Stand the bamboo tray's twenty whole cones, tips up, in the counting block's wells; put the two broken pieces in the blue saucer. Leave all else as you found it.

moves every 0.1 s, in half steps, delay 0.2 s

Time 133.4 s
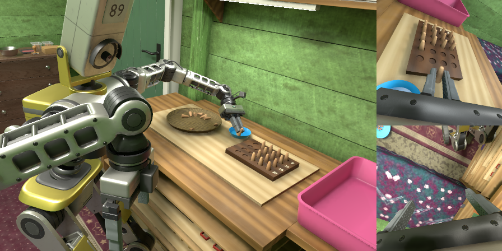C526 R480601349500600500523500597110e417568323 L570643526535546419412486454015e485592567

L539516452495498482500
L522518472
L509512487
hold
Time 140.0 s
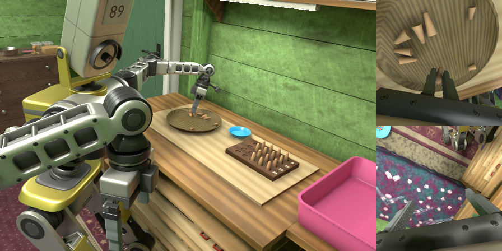C526 R480601349500600500523500597110e417569323 L519644578478594474497472404014e461589576

L582498394454534444500
L582498397458532439500
L582498397460530436500
L582500397464526432500
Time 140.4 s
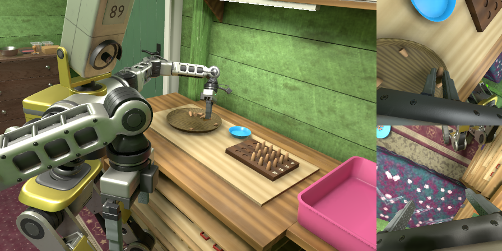C526 R480601349500600500523500597110e417569323 L538643553504582443454451426014e465589575

L582502397468522430500
L580500402474518432500
L576500407479514436500
L572502409482508442500e550506482
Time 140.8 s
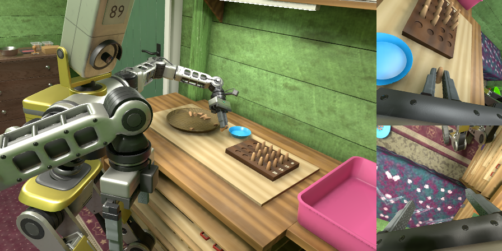C526 R480601349500600500523500597110e417569323 L555643531526558423421467448014e472590573

L569504412485504447500e557506478
L561508424491502458500
L552514437495500469500
L534518455496500483500
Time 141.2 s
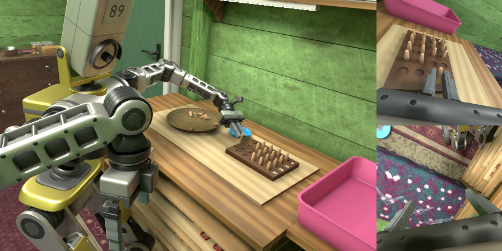C526 R480601349500600500523500597110e417569323 L568643514539538416411491455014e483592568

L519518472
hold
L501504496
hold
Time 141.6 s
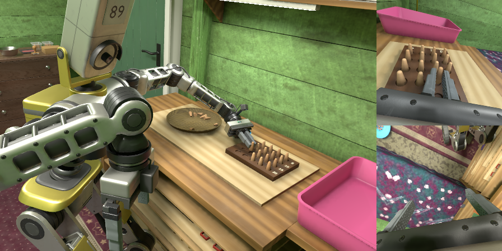C526 R480601349500600500523500597110e417569323 L575646505542532415411499455014e489595565

hold
L500506500500500500490
L502512501
L500516500
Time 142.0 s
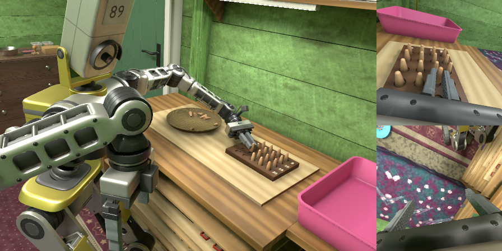C526 R480601349500600500523500597110e417569323 L574647505543532415411499455014e489595565

L500514500
L500508500
L500504500500500500511
hold
